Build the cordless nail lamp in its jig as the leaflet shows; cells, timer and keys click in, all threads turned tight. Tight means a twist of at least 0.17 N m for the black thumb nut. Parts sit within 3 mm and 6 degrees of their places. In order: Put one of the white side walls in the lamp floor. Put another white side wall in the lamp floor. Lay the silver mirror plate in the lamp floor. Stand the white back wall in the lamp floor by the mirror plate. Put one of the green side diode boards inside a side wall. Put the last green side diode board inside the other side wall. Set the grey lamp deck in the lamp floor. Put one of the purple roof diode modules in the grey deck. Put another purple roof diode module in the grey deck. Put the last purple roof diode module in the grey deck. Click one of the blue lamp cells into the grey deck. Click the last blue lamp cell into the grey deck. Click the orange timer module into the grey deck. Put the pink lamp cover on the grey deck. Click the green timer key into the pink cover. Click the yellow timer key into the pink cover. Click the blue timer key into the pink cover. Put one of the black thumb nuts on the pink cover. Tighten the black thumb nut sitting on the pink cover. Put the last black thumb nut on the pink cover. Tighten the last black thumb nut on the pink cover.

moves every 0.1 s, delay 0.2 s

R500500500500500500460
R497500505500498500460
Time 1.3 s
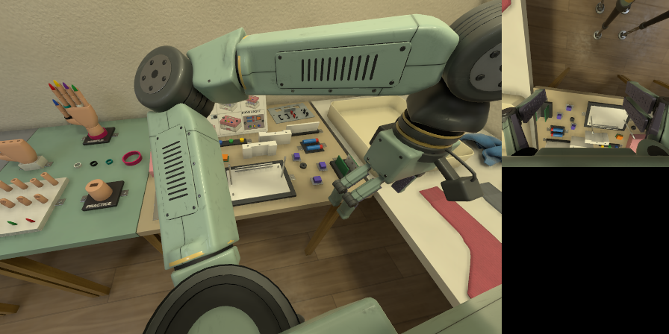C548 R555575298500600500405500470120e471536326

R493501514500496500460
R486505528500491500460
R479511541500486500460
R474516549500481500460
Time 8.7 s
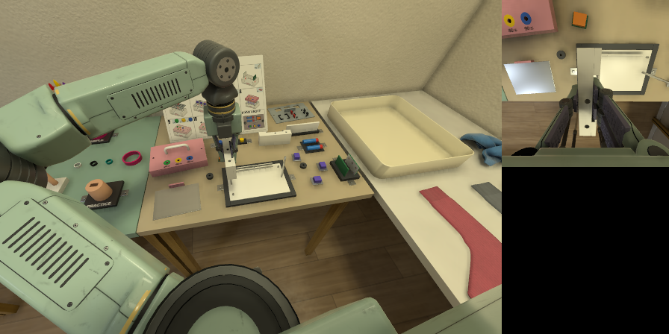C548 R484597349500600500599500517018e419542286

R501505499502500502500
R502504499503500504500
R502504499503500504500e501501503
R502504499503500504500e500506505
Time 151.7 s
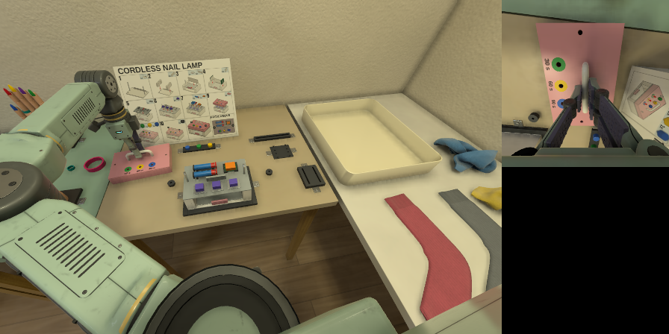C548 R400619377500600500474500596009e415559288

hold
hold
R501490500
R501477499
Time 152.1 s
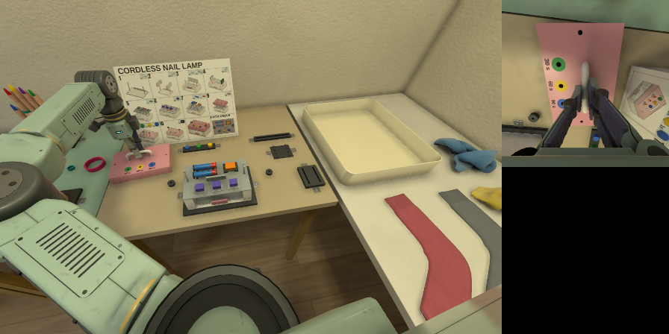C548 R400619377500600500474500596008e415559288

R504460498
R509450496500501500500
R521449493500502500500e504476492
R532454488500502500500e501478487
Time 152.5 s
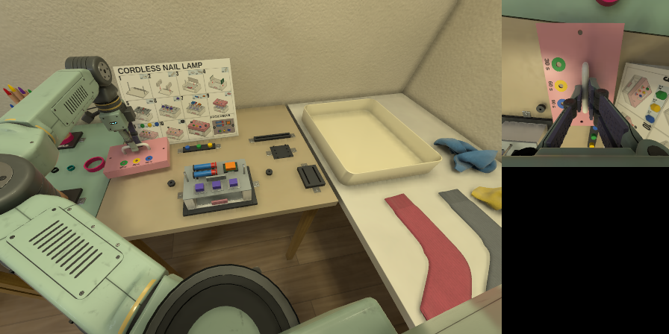C548 R402605376500600500474500597008e416552287

R544466483500502500500
R552476480
R557483478499502499500
R557485478499502499500
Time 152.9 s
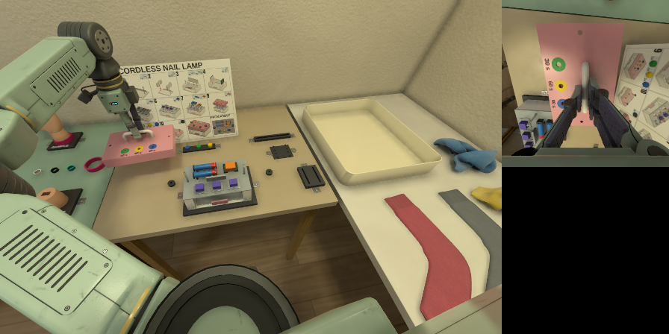C548 R419590370499600501477499597008e416544280

R558485478499502499500
R558485478500502499500
R559484478500502499500e501497498
R557485478499502499500e500502503
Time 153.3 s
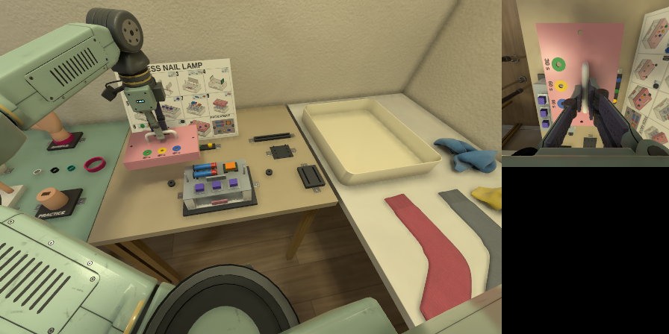C548 R442584361499600501480499598008e417537275

R557486479499502499500e503498506
R555490480499502499500
R545504483
R533519487500501499500
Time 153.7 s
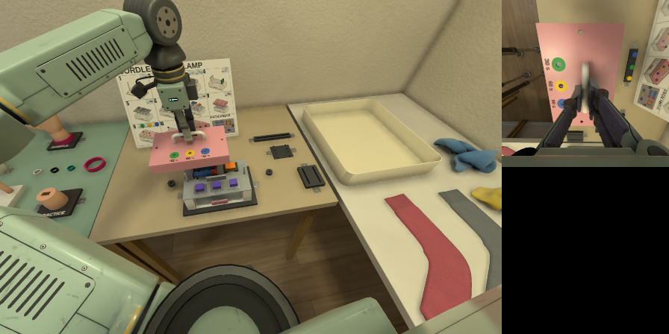C548 R464579352499600500482499598008e418535276

R519532493
R509538497
R502533500
R500522500
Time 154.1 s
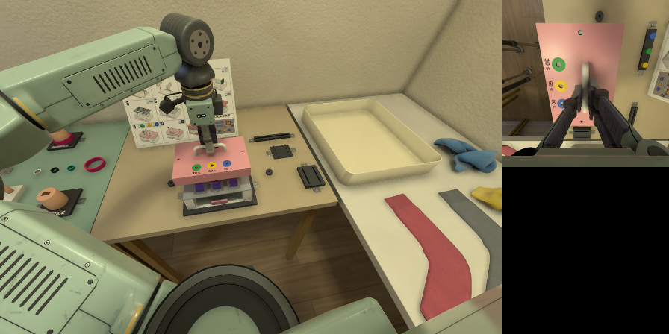C548 R474590348499600500483499599008e418537277

R500511500
hold
R500500500
hold
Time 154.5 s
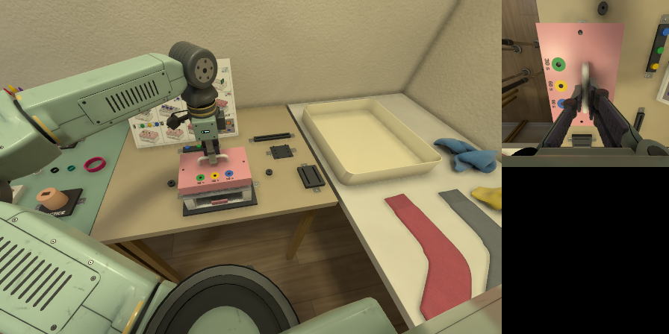C548 R474596348500600500483500599008e417540278

hold
R500500500
R500502500500501501500
R501504500501501502500
R501505500501500501500
R500505500
R499505500
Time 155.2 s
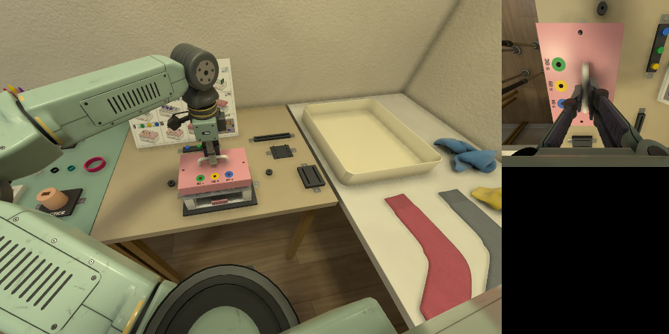C548 R474597348498600501484498599008e417540278

R500506500
R500506500
R500504500
R500502500
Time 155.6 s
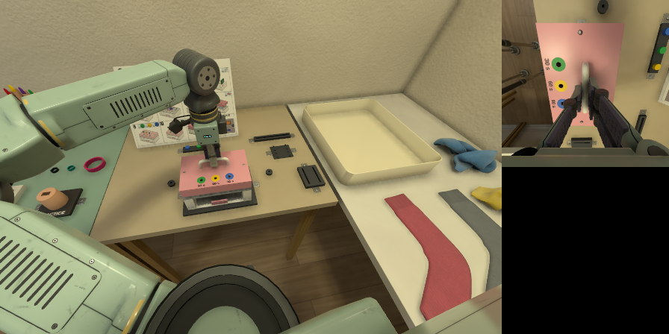C548 R474600348499600501484498599008e416541278

hold
R501501501
hold
R499501500
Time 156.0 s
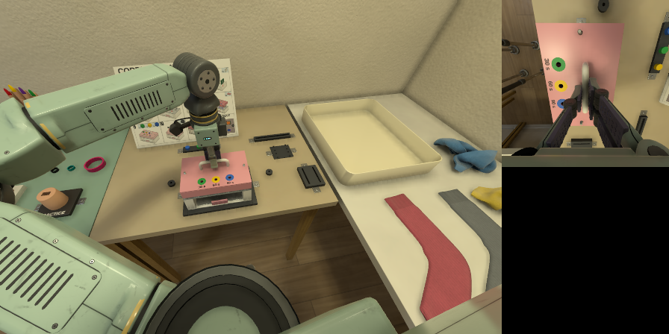C548 R474600348499600501484498599008e416541278

R499501499
R500501499
R501502499
R500503500
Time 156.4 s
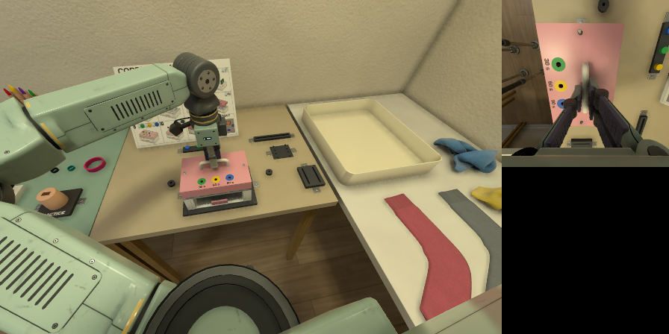C548 R474600348499600502483498599008e416541278

hold
hold
hold
R500500500500500501511
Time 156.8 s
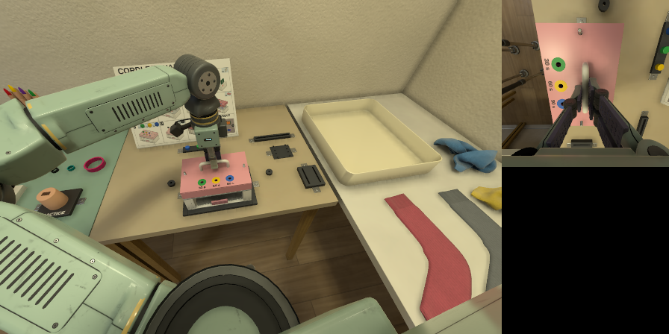C548 R474601348499600501484499599008e416541278

hold
hold
hold
hold
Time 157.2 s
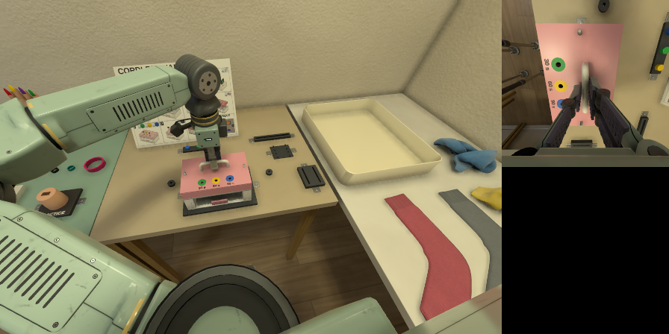C548 R474601348498600501484499599019e416541278

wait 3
R500491500
R499483502500500500507e501497500
R495480509
R490484519
